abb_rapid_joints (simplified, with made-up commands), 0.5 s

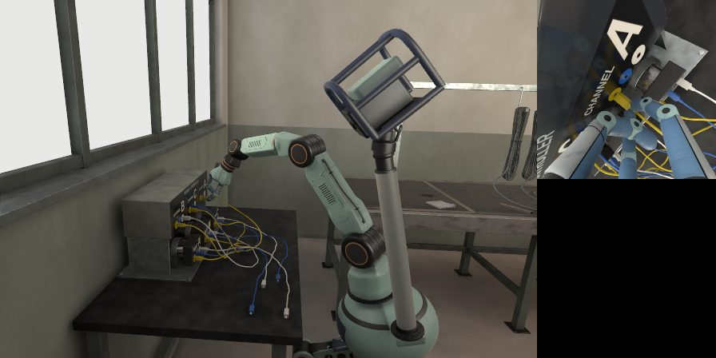R joints 39 20 72 35 53 128, 589 -321 174, 55 0 -83, -83 0 -55, 21, tips 0 28 102, 8 11 146, -9 11 146. Torso joints 45. Base. Camera 253 1047 599, 5 -97 -24, -100 -6 3
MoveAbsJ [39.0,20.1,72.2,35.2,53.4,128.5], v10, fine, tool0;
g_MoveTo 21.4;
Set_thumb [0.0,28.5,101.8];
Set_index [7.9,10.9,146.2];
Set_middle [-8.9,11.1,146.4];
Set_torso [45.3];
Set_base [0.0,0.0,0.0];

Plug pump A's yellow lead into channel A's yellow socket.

MoveAbsJ [37.1,24.1,62.7,25.6,62.4,137.2], v80, fine, tool0;
g_MoveTo 16.3;
Set_thumb [0.0,28.4,101.9];
Set_index [-7.0,-9.3,133.3];
Set_middle [6.0,-5.8,135.2];
Set_base [0.3,0.0,0.0];
